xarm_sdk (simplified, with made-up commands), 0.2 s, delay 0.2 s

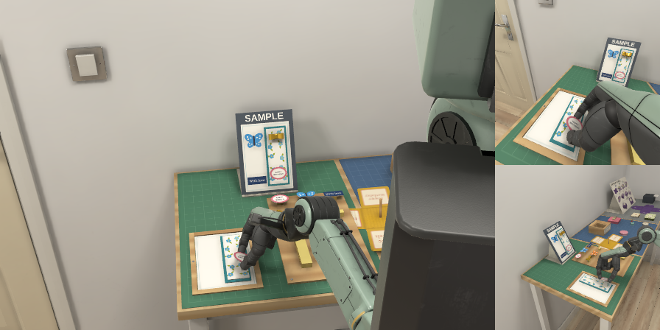R 495 346 44, -14 44 -89, 95 30 1, 15, tips 19 32 149, 21 78 150, 8 54 77, -13 50 69. Camera -413 145 891, 82 17 -55, 19 -98 -2
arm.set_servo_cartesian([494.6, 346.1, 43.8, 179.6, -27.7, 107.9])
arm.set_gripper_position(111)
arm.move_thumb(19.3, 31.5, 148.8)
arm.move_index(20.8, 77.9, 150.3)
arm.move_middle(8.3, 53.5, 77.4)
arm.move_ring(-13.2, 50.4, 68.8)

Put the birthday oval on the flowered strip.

arm.set_servo_cartesian([486.2, 353.6, 28.8, 180.0, -30.1, 107.7])
arm.set_gripper_position(0)
arm.move_thumb(19.6, 37.8, 147.2)
arm.move_index(21.4, 71.3, 148.5)
arm.move_middle(8.3, 53.6, 77.4)
arm.move_ring(-13.2, 50.0, 69.5)
